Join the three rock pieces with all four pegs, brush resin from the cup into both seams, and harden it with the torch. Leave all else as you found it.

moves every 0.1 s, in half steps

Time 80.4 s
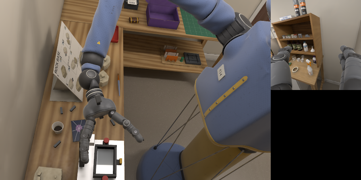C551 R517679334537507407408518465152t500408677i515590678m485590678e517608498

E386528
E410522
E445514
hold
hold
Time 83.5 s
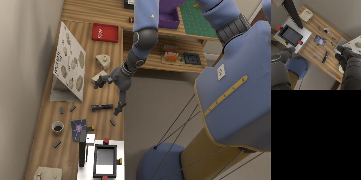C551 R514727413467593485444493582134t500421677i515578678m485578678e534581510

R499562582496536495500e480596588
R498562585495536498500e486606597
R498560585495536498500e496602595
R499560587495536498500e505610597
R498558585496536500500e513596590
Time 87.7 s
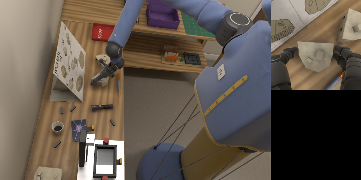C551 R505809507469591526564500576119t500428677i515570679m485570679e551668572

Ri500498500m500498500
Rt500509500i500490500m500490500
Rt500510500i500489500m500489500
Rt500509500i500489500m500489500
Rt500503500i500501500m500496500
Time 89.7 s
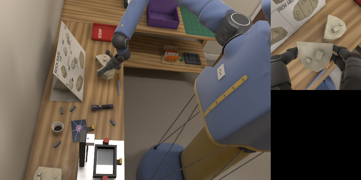C551 R515797517471592528571501570098t500436677i515558678m485555678e563662582

R571458568501520497500e577480555
R571462573501520497500e587482555
R566474581502520499500e599490557
R554484590502520499500e607496556
R536492598502520499500e606498552
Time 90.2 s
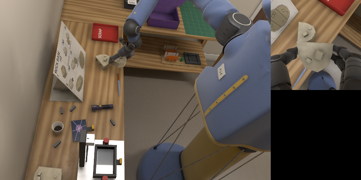C551 R533790538478592532583500556098t500436677i515558678m485555678e588658597

R512496603502522499500e594500539
R487506600502522499500e567502527
R469518595502520499500e537500515
R453532586503520501500e506506504
R445538577501520502500e486504497
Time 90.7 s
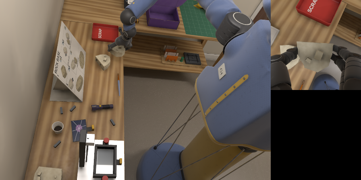C551 R528794565485592537592499539098t500436677i515558678m485555678e601659603

R446540569503518501500
R452538563503516503500
R469540541502510504500
R487538521501506502500e487524495
R497530503e492526497
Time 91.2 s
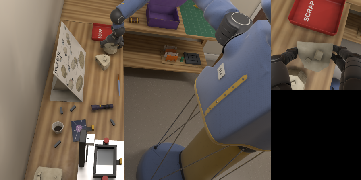C551 R517807579489591539596500527098t500436677i515558678m485555678e594662600

R501518497
R500506496
R503500497
hold
hold
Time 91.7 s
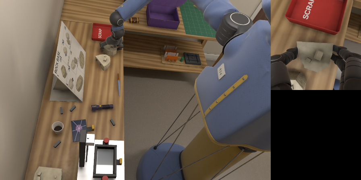C551 R517810579489591539596500527098t500436677i515558678m485555678e593664600

Rt500514500i500489500m500490499
Rt500505500i500496500m500497500
Rt500499500i500501500m500501500
Rt500498500i500502500m500502500
Rt500497500i500503500m500503500
Rt500496500i500504500m500504500
Rt500490500i500511500m500514500
Rt500490500i500513500m500516500
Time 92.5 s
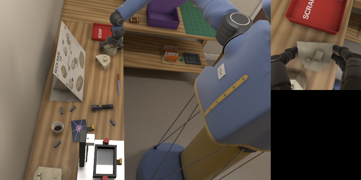C551 R517810579489591539596500527111t500430677i515565678m485562678e593664600

Rt500493500i500510500
Rt500498500
hold
hold
hold
hold
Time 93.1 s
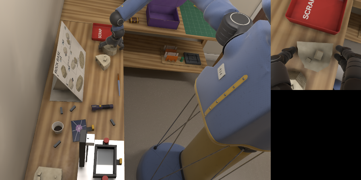C551 R517810579489591539596500527128t500424677i515574678m485574678e593664600

R502492499
R501472497
R501450493t500496500i500504500m500504500
R494438470497500503500t500491500i500509500m500509500
R486438445492500507500
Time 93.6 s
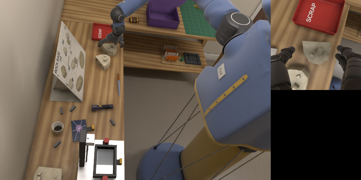C551 R516799575487592537596503527140t500418677i515581678m485581678e597662601

R480450420489502509500
R476460404487502512500e479490491
R473464397487502512500
R473464397486500512500
R475466398486500512500
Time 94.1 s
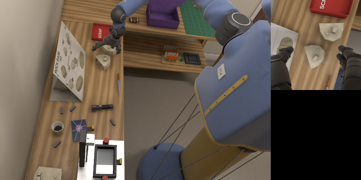C551 R508789549477594527596516525146t500415676i515583678m485583678e592659599

R476466400486502512500
R475466398485502511500e466492486
R475466396486500512500
R473466397486500512500
R477470395485502511500
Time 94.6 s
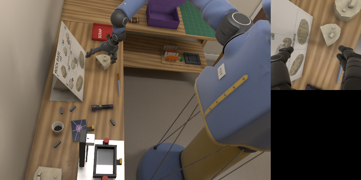C551 R501781522468593515593529520146t500415677i515583678m485583678e581658594

R475474396487502510500e452500472
R474480394488500507500e444500469
R471486393488500507500e440500460
R473492392489502505500
R473494392491502504500
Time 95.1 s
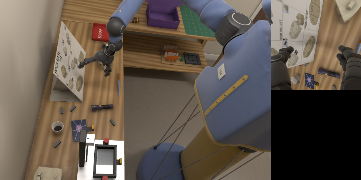C551 R493778493462592506592536515146t500415677i515583678m485583678e563658583

R474496394490502502500
R473496392488502503500e438508443
R473496392490502502500
R473496392489502500500
R473496392488502496500
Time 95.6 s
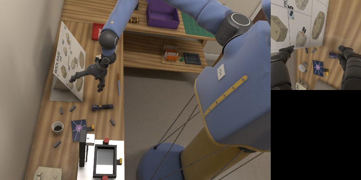C551 R485778467462592499592538510146t500415677i515583678m485583678e544660565

R474498394489502494500e445508438
R474498394489502494500e447506433
R471496393489502494500e451512434
R473496392488502492500e456518434
R471496393486502493500e461516436
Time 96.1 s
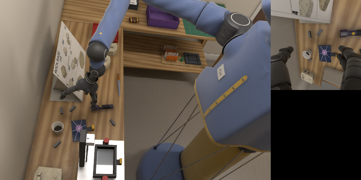C551 R477778435469594489595532503146t500415677i515583678m485583678e529663545

R471496393486502493500e463514435
R474496394488502492500e464516433
R474498394488502492500e467522429
R471498393486502493500e471520434
R472498395486502493500
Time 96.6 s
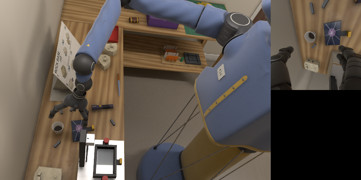C551 R468778406476595479597524498146t500415677i515583678m485583678e518666525

R472496395486502493500
R473496392488502492500
R474498394488502492500
R471496393486502493500
R472498395486502493500e483520423
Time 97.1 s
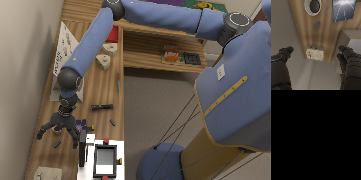C551 R460778377484594469599514494146t500415677i515583678m485583678e512672504

R472500395488502492500
R474514400487502490500
R476532410487502490500
R482552436487500490500
R491564463489498489500
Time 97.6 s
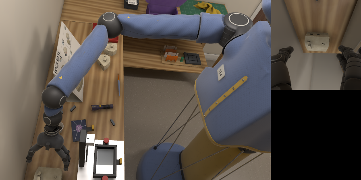C551 R454787354494591459600503492146t500415677i515583678m485583678e510681483

R496558484493498492500
R500540496497500497500
R504518498
hold
hold
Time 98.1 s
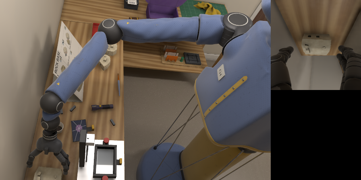C551 R454794353497590457600500493146t500415677i515583678m485583678e511687480

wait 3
R502498499
R502498499
hold
R502498499
hold
hold
R504512488
R504526479t500502500i500499500m500499500
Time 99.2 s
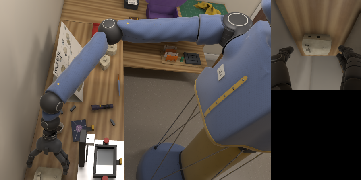C551 R453795353497590457600500493146t500415677i515583678m485583678e511688479

R506538472500498500500t500501500
R503542471
R503540471
R502534478
R502528484
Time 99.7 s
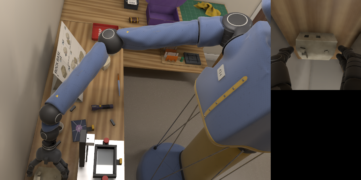C551 R454806345498590457600500494144t500416677i515582678m485582678e512694470

R503522490
hold
R502500495
Rt500504500i500496500m500496500
Rt500512500i500488500m500488500
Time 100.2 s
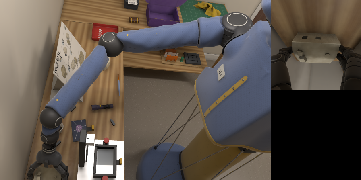C551 R454809344497590457600500494142t500417677i515581678m485581678e513696467

hold
Rt500509500i500489500m500489500
Rt500498500i500496500m500501500
Rt500499502m500496501
R502496499t500512503i500490501m500489501
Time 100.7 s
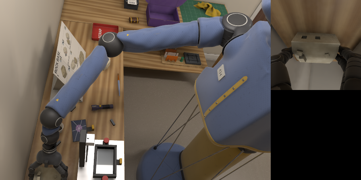C551 R454809344497590457600500493126t500423677i515570678m485572678e513696467

Rt500525503i500483502m500480502
R502496499t500527502i500480501m500479501
R503486503t500528501i500477501m500475501
R503474507i500476501
R501468508e495482509
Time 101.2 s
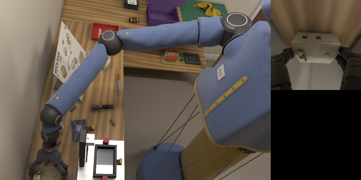C551 R454806345497590457600500493121t500427677i515570678m485571678e512695469

R503472507e493480505
R502482506500498500500e497494499
Re500500494
hold
hold
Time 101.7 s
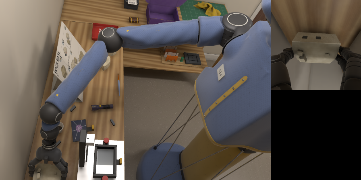C551 R454804346498590457600500494121t500427677i515570678m485571678e512692471

R503486518
R505474543
R503462570
R504456585500498500500
R504452589
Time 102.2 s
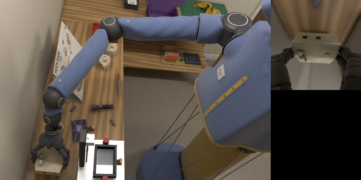C551 R454796362497590457600501495121t500427677i515570678m485571678e512688486

R506452588499496498500
R508454589
R514460592502496499500e512468582
R523468594502494499500e517472584
R530474596500494500500e523480588
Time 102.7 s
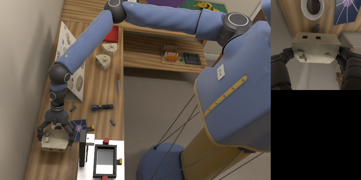C551 R458786388499590457600501498121t500427677i515570678m485571678e515680511

R541484596499494498500
R549494594501492497500
R554502590501492497500
R556504589500492500500
R559506591500490500500
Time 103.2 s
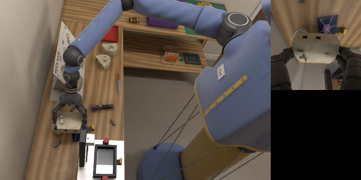C551 R472786413501590456600501505121t500427677i515570678m485571678e525678536

R559504591501490497500e545490579
R558502589501492497500e546488574
R556500589502492499500e550488575
R557498591500492500500e554492573
R557496591499492498500e558488573
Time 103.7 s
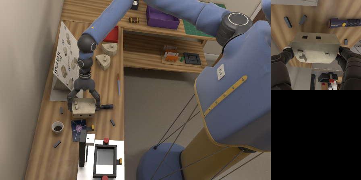C551 R487787438505590457599501512121t500427677i515570678m485571678e539675558

R557496591501492497500
R556496589502492499500
R556496589500492500500
R557496591499492498500
R552498595501492497500e567480559
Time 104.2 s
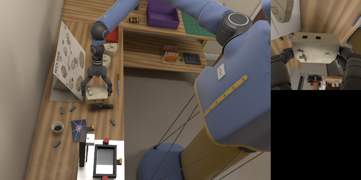C551 R502787463508590457598501520121t500427677i515570678m485571678e558672577

R543502595502492499500
R530514594502492499500
R517526595
R499536593499496498500
R489542589500496500500
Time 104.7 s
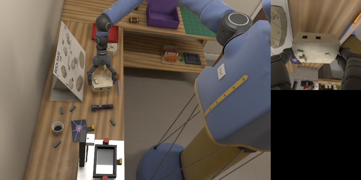C551 R506794489511590457597500525121t500427677i515570678m485571678e573670588

R482546578502496499500e508508503
R484550567e499508498
R492548538e493514494
R499546513e490518491
R502532499
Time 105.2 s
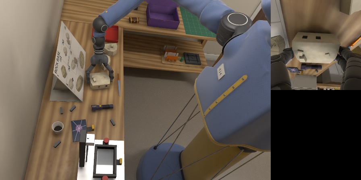C551 R503808501512590458597499526121t500427677i515570678m485571678e573673588

R504518498
R502506499501500502500
hold
hold
R501504497t500513501i500488501m500487501
Rt500499500i500499500m500499500
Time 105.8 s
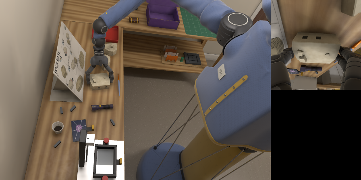C551 R503809501512590458597500526122t500427677i515571678m485572678e572674587

Rt500498500i500501500m500501500
Rt500497500i500502500m500502500
Rt500497501i500503501m500503501
Rt500493500i500509500m500507500
Ri500508500
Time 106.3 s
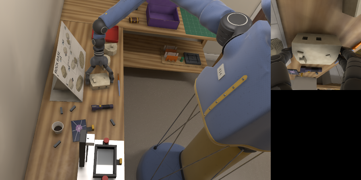C551 R503810501512590458597500526133t500421677i515576678m485577678e572675587

R504494498i500505500m500504500
Rt500499500
hold
hold
hold
R501484497
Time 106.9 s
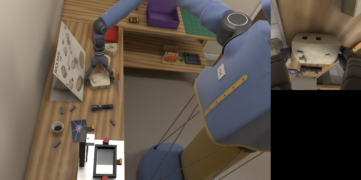C551 R503810501511590458597500526141t500417677i515581678m485581678e572675587

R501460497
R503438492503506503500t500509500i500492500m500492500
R510426483509520507500t500513500i500488500m500488500
R514424471513534512500i500489500m500488500
R517434463517546515500t500506500i500489500m500489500
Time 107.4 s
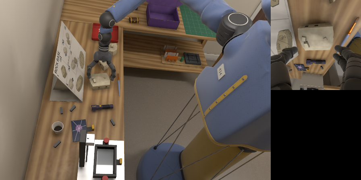C551 R505793497498593464600505508118t500429677i515570678m485570678e580669593

R515440457519552516500t500504500i500488500m500488500e517486510
R514442455520552518500t500504500i500488500m500488500e497488499
R513444453520552518500t500506500i500488500m500488500e472488485
R517448456519550516500t500508500i500488500m500488500
R512452456517548515500t500509500i500488500m500488500
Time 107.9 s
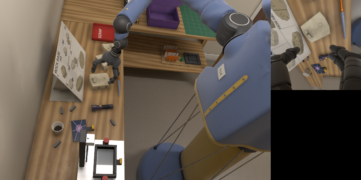C551 R508779487471595489590523463092t500438677i515552678m485552678e576666591

R506460450511548511500t500509500i500488500m500488500
R497468445503550507500t500509500i500488500m500488500
R485480437493552505500t500509500i500488500m500488500
R472492432484554502500t500509500i500488500m500488500e430504444
R460498434477554503500t500511500i500488500m500488500e446504453
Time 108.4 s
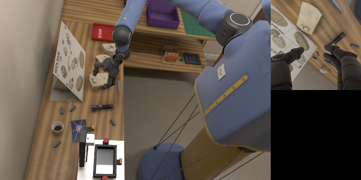C551 R503774472464593500561523424060t500451677i515534678m485534678e554666575

R454498441475554502500t500512500i500488500m500488500
R448500446475554502500t500512500i500488500m500488500
R444502447477556501500t500513500i500494500m500495500
R442510453480556498500t500513500i500495500m500495500
R441518455483556494500t500513500e453510444
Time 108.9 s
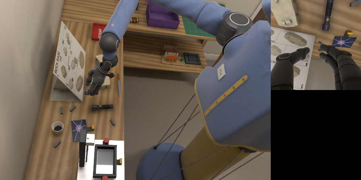C551 R487776458465594499514504401029t500471677i515522678m485522678e541669561

R443526461487556490500t500504499i500495499m500495499e444490432
R442530463490556487500t500512495i500489496m500489496e444492426
R443534465489556485500t500503500i500500499m500500499e448490426
R443536467489556483500t500502501i500503501m500503501e453490428
R441534468489554483500e460510430
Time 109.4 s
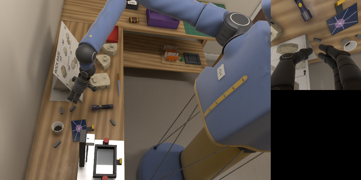C551 R471786449480598505462497408018t500478676i515519677m485519677e526667541

R443534467489554483500e466528432
R446536468491556484500e467522429
R444534469491554484500e469512429
R449530469490548487500e474518435
R458530476491540489500
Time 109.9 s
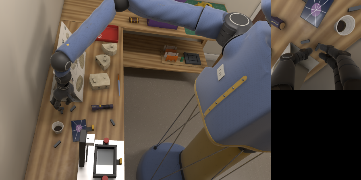C551 R456796441498600502422499437020t500478677i515520678m485520678e518671522

R477528486495526493500
R491528495
R501518497499502503500
hold
hold
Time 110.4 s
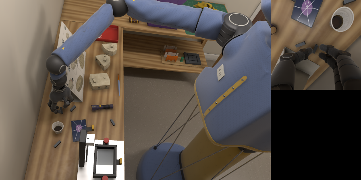C551 R454801440500600500417500444020t500478677i515520678m485520678e517676518

hold
R502512495500490500500
R504530494502482499500
R506540493502480499500
R504540494500484500500
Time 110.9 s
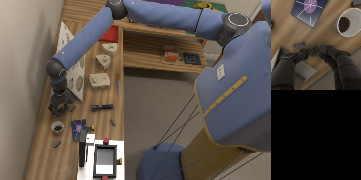C551 R454808439501600500424501434020t500478677i515520678m485520678e516679516

R503532497
R504520498
R504508498e499504492
hold
hold
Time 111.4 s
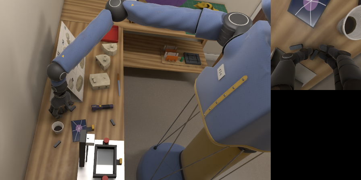C551 R454812439500600500426500433020t500478677i515520678m485520678e516681514

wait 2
Rt500504500i500496500m500496500
Rt500505500i500495500m500495500
Rm500495500
Rt500505500i500495500m500495500
Rt500505500i500495500m500495500
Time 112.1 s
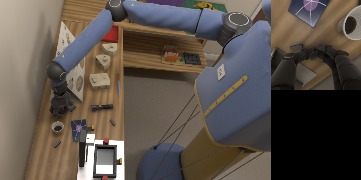C551 R454812439501600500426501433009t500483677i515515678m485515678e516681514

Rt500505500i500495500m500495500
Rt500506500i500495500m500495500
Rt500501500i500495500m500500499
Rt500503499i500499500m500498499
Rt500504498i500500499m500496498
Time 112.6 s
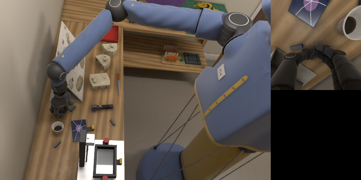C551 R454812439501600500426501433003t500485677i515509678m485513678e516681514

R504496498t500505498i500499499m500495499
R507476501500500504500i500499499
R517456504499498509500
R543450515497498519500t500503499
R570458528497498529500
